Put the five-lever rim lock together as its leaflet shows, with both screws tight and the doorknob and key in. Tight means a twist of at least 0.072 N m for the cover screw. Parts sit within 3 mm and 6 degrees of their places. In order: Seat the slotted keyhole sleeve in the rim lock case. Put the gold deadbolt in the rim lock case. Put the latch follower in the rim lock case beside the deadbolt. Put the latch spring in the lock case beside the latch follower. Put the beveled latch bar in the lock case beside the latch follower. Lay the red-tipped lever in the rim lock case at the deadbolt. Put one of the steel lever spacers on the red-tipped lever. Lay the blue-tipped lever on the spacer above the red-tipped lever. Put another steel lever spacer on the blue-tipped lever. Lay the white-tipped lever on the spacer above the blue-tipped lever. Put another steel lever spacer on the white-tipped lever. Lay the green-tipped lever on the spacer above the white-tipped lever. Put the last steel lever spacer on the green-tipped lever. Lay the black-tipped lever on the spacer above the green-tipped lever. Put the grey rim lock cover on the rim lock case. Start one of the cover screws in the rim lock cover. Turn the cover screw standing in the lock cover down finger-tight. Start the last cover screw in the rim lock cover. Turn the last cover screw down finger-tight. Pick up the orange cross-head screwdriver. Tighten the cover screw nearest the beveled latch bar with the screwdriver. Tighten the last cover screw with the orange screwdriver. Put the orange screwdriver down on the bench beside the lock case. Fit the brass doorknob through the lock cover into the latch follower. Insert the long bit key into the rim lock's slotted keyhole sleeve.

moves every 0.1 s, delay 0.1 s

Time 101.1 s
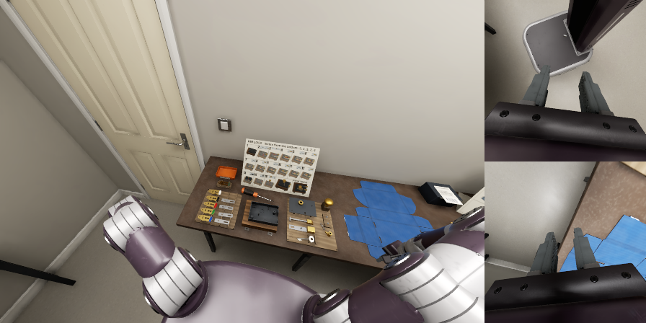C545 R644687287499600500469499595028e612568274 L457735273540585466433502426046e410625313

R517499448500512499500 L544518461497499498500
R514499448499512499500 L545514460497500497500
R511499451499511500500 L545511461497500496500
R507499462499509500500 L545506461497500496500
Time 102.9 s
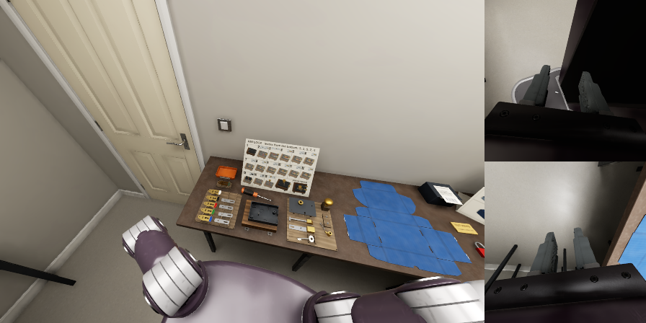C545 R651687259500600500491500600028e616568256 L503739235554571454435501424046e428659297

R499499501 L499500500
hold
hold
L499501500
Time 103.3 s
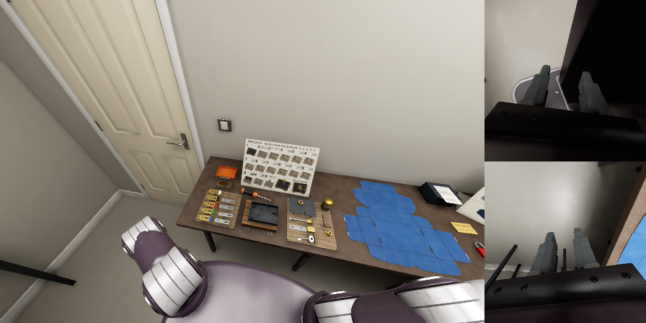C545 R651687259500600500491500600028e616568256 L503739235554571454434501425046e428659297

R499502500 L499503500e500505502
R499505500 L499506500e499508502
R499508500 L500509501e498511501
R499511500 L500512500500500499500e499513500
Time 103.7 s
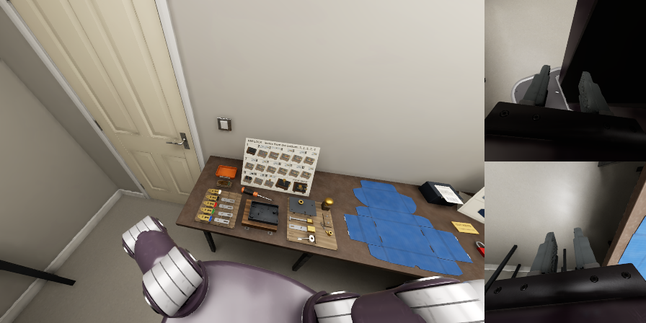C545 R651686259500600500491500600028e616568256 L503739235554571454434501425046e428660298

R499515500e504514500 L499515500e500516501
R499518500e506516501 L499518500e500518500
R499520500e505518501 L499520500e501518498
R499518500e502518500 L499519500e501517498
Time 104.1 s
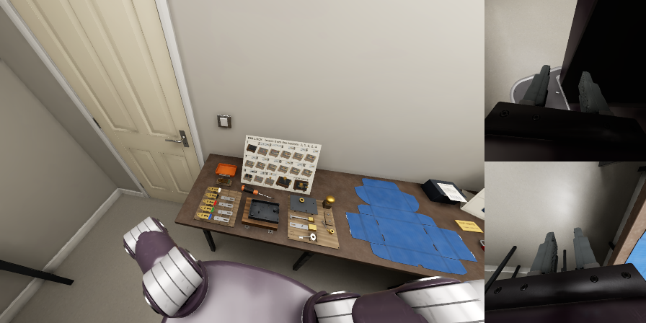C545 R651688259500600500491500600028e617570256 L503741235554570454434502425046e428662298

R500514500e500515500 L499515500e500515499
R500513500e500515500 L499513500e499514500
R499513500e500514500 L499513500e499514500
R499514500e500515500 L499515500e500515499
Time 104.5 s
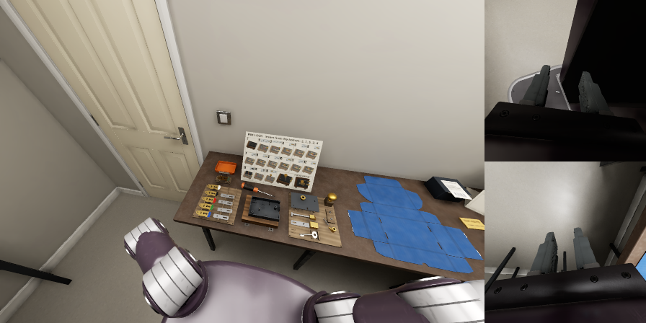C545 R651689259500600500491500600028e617570256 L503741235554571454434502425046e428662298

R500514500e500515500 L500515500e500515499
R500513500e500515500 L499514500e500515500
R499514501e500515500 L499514500e500515500
R499514501e500515501 L499514500e500515499
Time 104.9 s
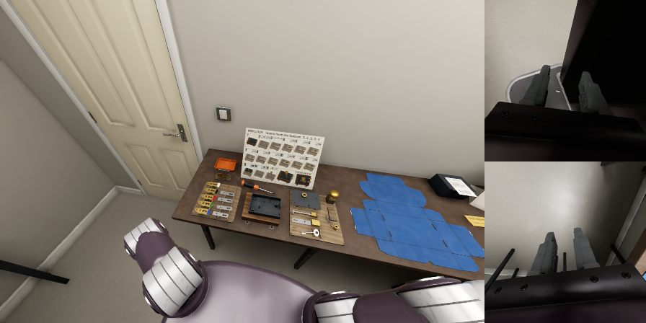C545 R652689259500600500491500600028e617570256 L503742235554571454434502425046e428662298

R499514500e500515500 L500514500e500515499
R499513500e500514500 L500514500e499515500
R499513500e500514500 L499514500e499515500
R499513500e500515500 L499514500e500514500
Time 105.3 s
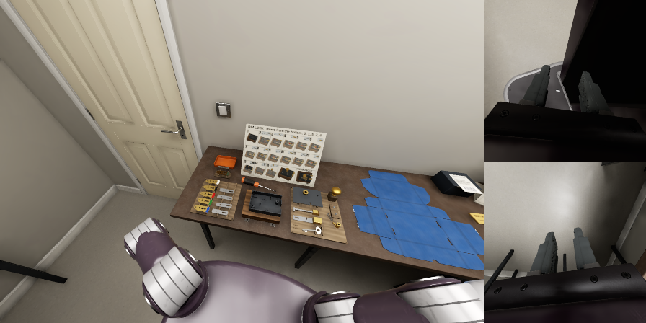C545 R651689259500600500491500600028e617570256 L503742235554571454434502425046e428662298

R499514500e500515500 L499515500e500514500
R499514500e500515500 L499514500e500514499
R499514500e500515500 L499514500e500514499
R500512500e500514500 L499513500e499514500
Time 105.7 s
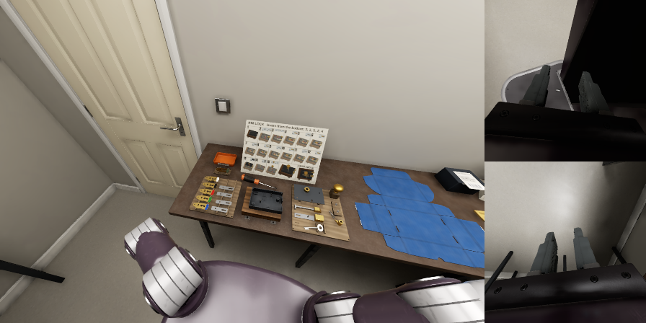C545 R651689259500600500491500600028e617570256 L503742235554571454434502425046e428662297

R499513500e500514500 L499514500e499515500
R499514500e500515500 L500515500e500515499
R499515500e501516500 L500515500e500516499
R500513500e500514500 L499513500e500514500
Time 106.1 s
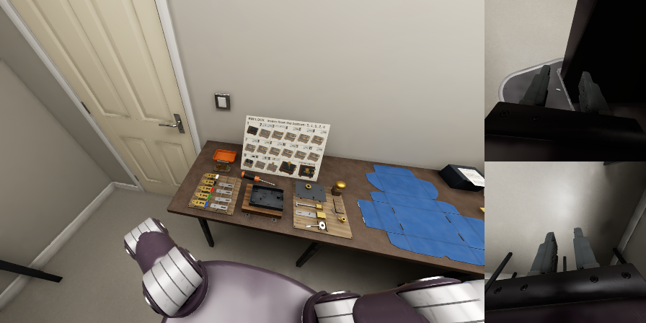C545 R651689259500600500491500600028e618570256 L503742235554571454434502425046e428662297

R499513500e500515500 L499514500e500514500
R499512500e499514500 L499513500e500514500
R499513501e500514500 L500513500e499515500
R499515501e501516501 L499515500e500515499
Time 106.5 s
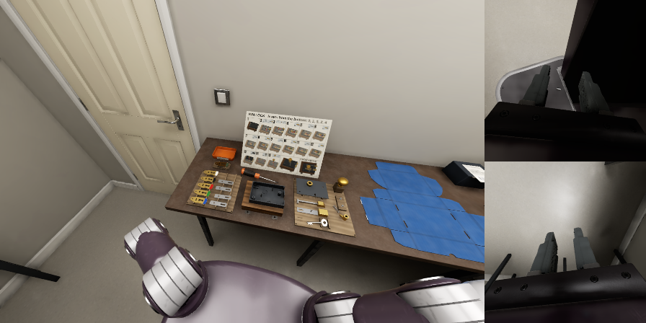C545 R651689259500600500491500600028e617570256 L503741235554571454434502425046e428662298

R499514500e500515500 L499514500e500514499
R500513500e500515500 L499514500e500514499
R500514500e501515500 L500515500e499515500
R499513500e500514500 L500514500e499515500
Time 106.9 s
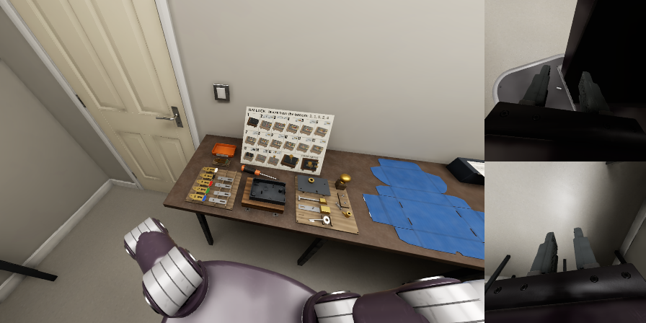C545 R652689259500600500491500600028e618570256 L503742235554571454434502425046e428662297

R499513500e499515500 L499514500e499515500
R499514500e499516500 L499514500e499515500
R499516500e501517500 L499517500e500517500
R499515500e500516500 L500515500e500515500
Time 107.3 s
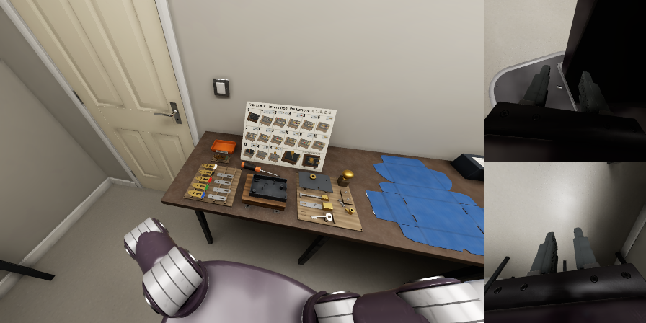C545 R651689259500600500491500600028e617570256 L503741235554571454434502425046e428662298

R500515500e500517500 L500515500e500515499
R500515500e500516500 L499516500e500516499
R499515500e500516500 L499515500e499516500
R499515500e500516500 L500516500e499516500
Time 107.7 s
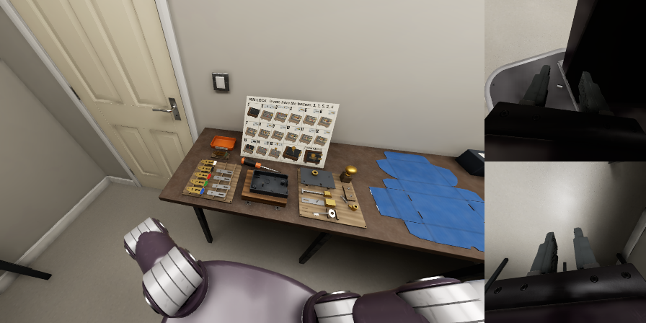C545 R652689259500600500491500600028e617570256 L503741235554571454434502425046e428662298

R499515500e500516500 L500516500e500516500
R499516500e501517500 L499516500e500516500
R499514500e500516500 L499514500e499515500
R499514500e500516500 L500515500e500515499
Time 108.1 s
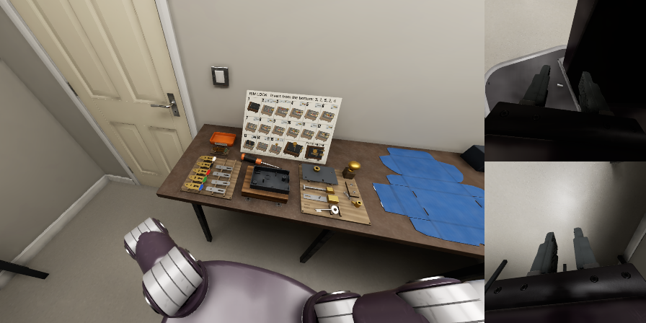C545 R651689259500600500491500600028e617570256 L503742235554571454434502425046e428662298

R500513500e500515500 L500515500e500515499
R500514500e501516500 L499515500e499515500
R499515500e500516500 L499514500e499515501
R499516501e500517500 L500516500e500516500
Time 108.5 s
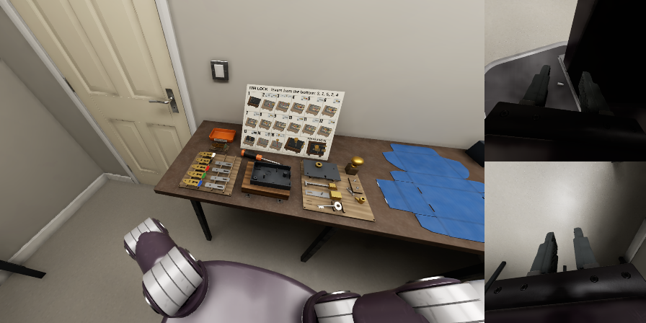C545 R651689259500600500491500600028e617570256 L503742235554571454434502425046e428662298

R499516501e501517501 L500517500e500517500
R499514500e500515500 L500515500e499515500
R500514500e500515500 L499514500e500514500
R500513500e500515500 L499514500e500514500
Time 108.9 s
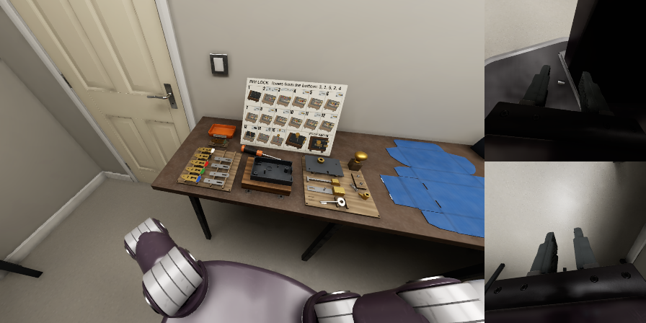C545 R651689259500600500491500600028e617570256 L503742235554571454434502425046e428662297

R499514500e500515500 L500514500e499515500
R499514500e500515500 L500515500e499516500
R499514500e500516500 L499515500e500515500
R500513500e500515500 L499514500e500514500
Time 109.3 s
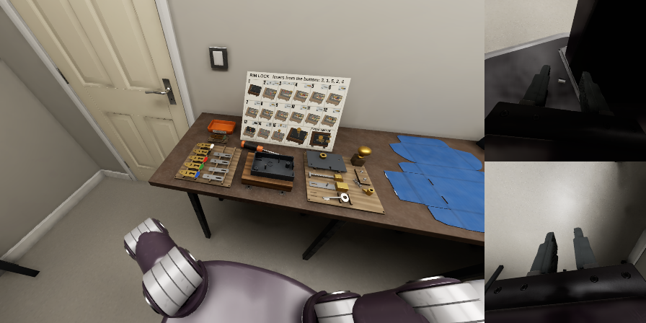C545 R651689259500600500491500600028e617570256 L503741235554571454434502425046e428662298

R500512500e500514500 L499512500e499514500
R499509500e498512500 L500509500e498512501
R499505500e498508500 L500506500e498509501
R499502500 Le500503500
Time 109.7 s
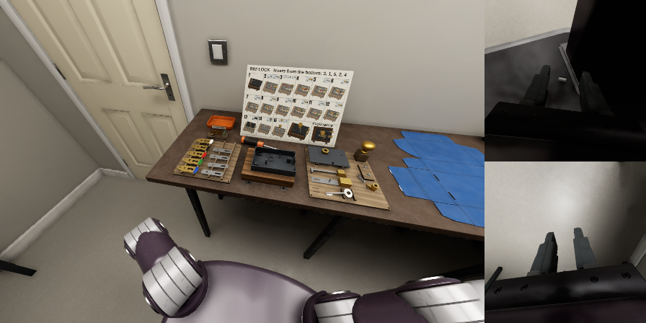C545 R651687259500600500491500600028e616569256 L503740235554571454434502425046e428661298

Re501501500 Le500500500
Re500501500 Le500500500
hold
L499500500
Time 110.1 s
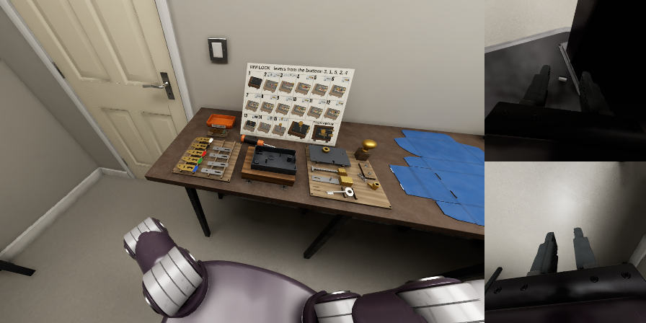C545 R651687259500600500491500600028e616568256 L503740235554571454434502425046e428660298

hold
R500503500e500504500 L500504500e499504499
R500510500e501511500 L500511500e499511498
R499518500e502518500 L500518500e500516498
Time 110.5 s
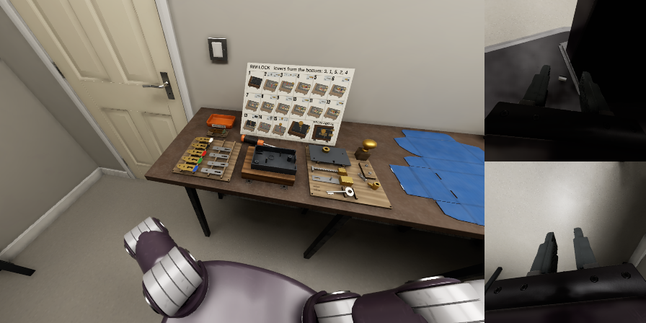C545 R652687259500600500491500600028e617569256 L503740235554571454434502425046e428661298

R499520500e502519500 L499520500e501518499
R499517500e501517500 L499517500e500516500
R499514500e500516500 L499515500e500515500
R500514500e500515500 L500515500e500515500
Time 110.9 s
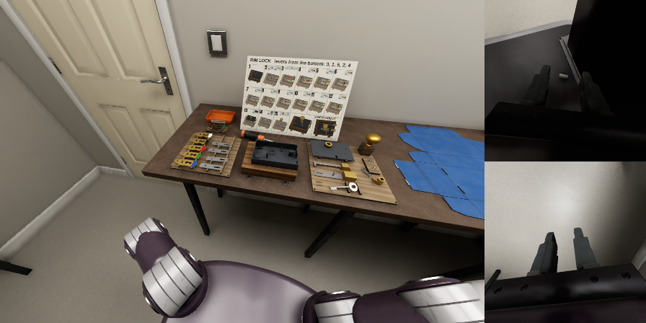C545 R651689259500600500491500600028e617570256 L503741235554570454434502425046e428662298

R500515500e501516501 L500516500e500516499
R500514500e500515500 L500514500e499515500
R499514500e500516500 L499515500e499515500
R499514500e500515500 L499515500e500515500
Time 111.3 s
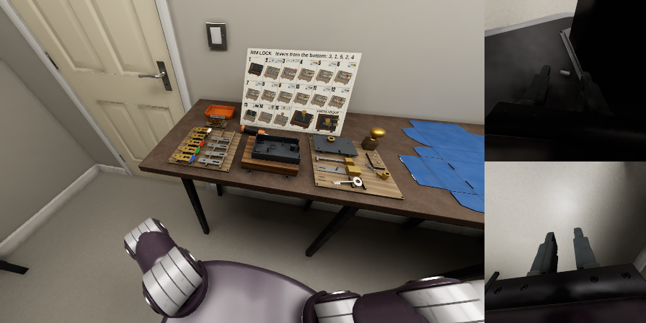C545 R651689259500600500491500600028e617570256 L503741235554571454434502425046e428662298

R499513501e500515500 L500514500e500514500
R500514501e500515500 L500514500e499514500
R500514500e500515500 L499514500e499515500
R500512500e499514499 L500512500e499514500
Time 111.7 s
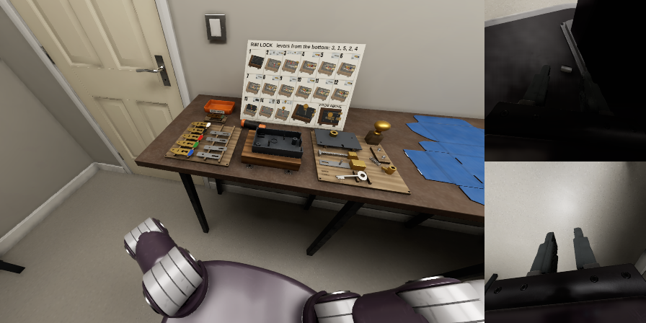C545 R651689259500600500491500600028e617570256 L503741235554571454434502425046e428662298

R499506500e497509499 L500507500e498510501
Re499503500
Re500501500 Le500501500
hold
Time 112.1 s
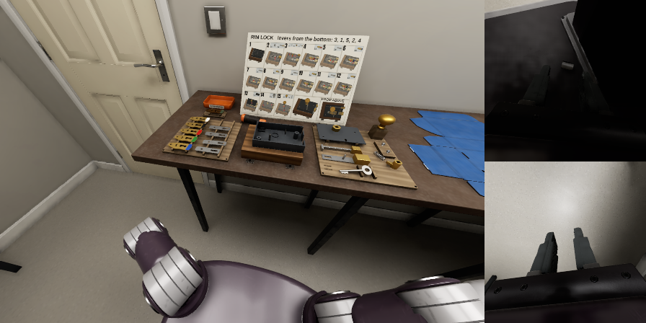C545 R651687259500600500491500600028e617569256 L503740235554571454434502425046e428661298

hold
R500499500 L501501498499501499500
L503502497498502498500e493505489
L503502497498503498500
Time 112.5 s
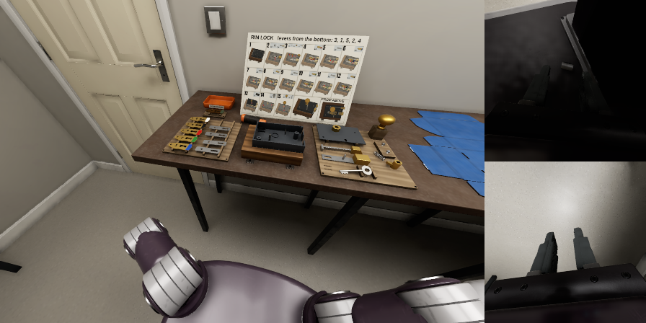C545 R651687259500600500491500600028e616569256 L504740234554570453434502425046e427661296

L503501497497503498484
L504501496497503498500
L504501495497503498500
L504501495497503498500
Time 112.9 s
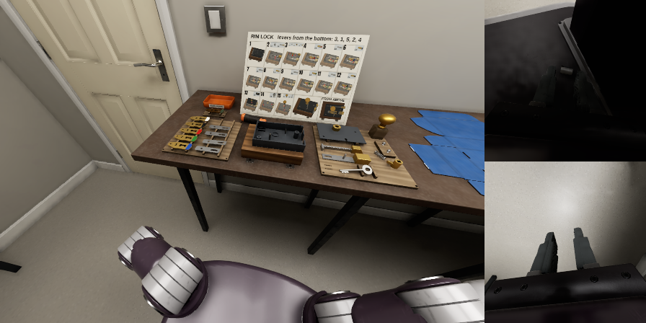C545 R651687259500600500491500600028e616568256 L505740233554566448431501428030e423666291

L504501496497503497500
L503502496497503497500
L502502496498503498500
L503502496498502499500
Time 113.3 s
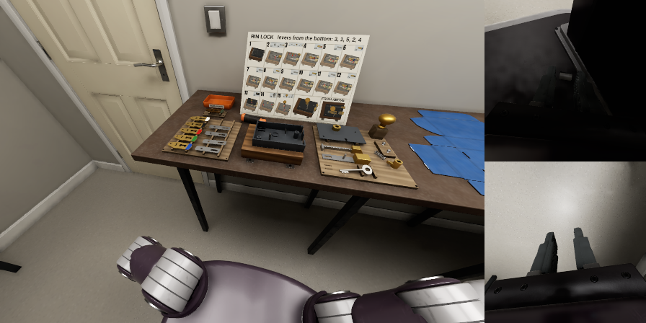C545 R651687259500600500491500600028e616568256 L507741231555561443428500431030e421670286

L503503497
L502505497500501500500
L502505498
L502505498
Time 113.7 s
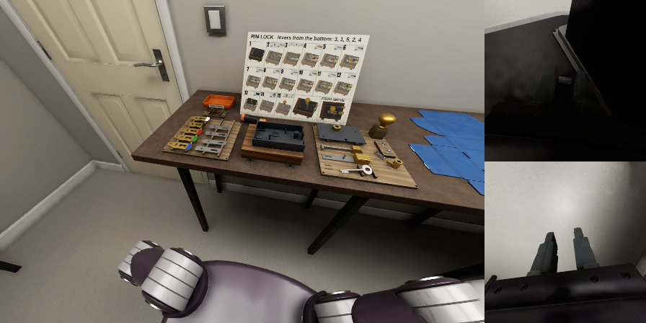C545 R651687259500600500491500600028e616568256 L508743229554560441426500432030e423672285

L501505499
L500503499
hold
hold
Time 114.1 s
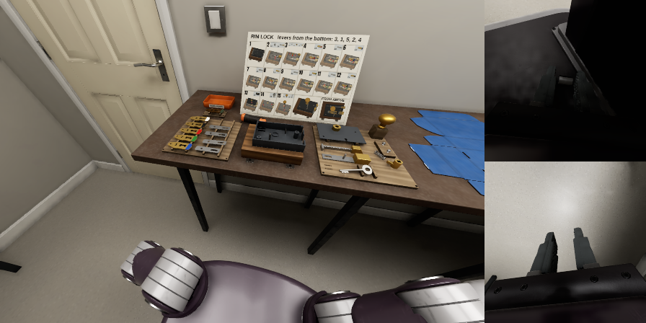C545 R651687259500600500491500600028e616568256 L509744229554560441426500432030e424673286

hold
L500500500
L500500500500500500483
hold
hold
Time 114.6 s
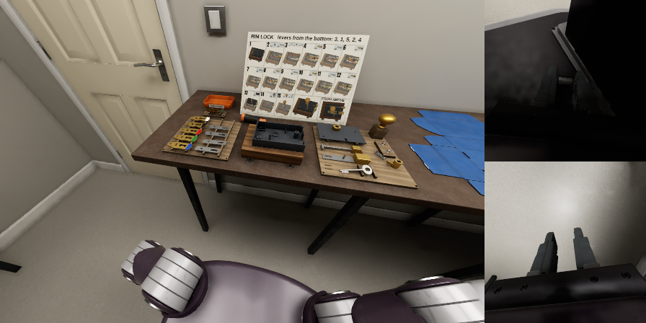C545 R651687259500600500491500600028e616568256 L509744229554561441426500432020e424673286

hold
L500500499500500500491
hold
L500499500
hold
